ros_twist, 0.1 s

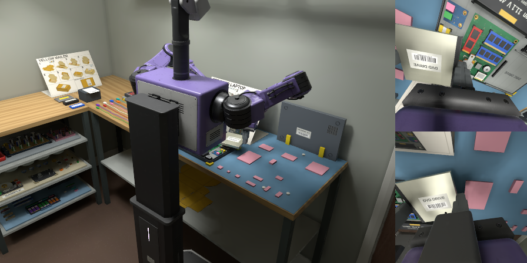R 453 -70 70, 0 2 -100, 17 -98 -2, 0. L 427 72 70, 1 -3 -100, -18 98 -3, 0. Base. Camera -813 -775 840, 70 56 -45, 63 -78 1

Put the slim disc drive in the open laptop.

right_twist: {linear: {x: 0.000, y: 0.000, z: 0.000}, angular: {x: 0.00, y: 0.00, z: 0.00}}
right_gripper: {position: 0.000}
left_twist: {linear: {x: 0.000, y: 0.000, z: 0.000}, angular: {x: 0.00, y: 0.00, z: 0.00}}
left_gripper: {position: 0.000}
cmd_vel: {linear: {x: 0.000, y: 0.000}, angular: {z: 0.00}}
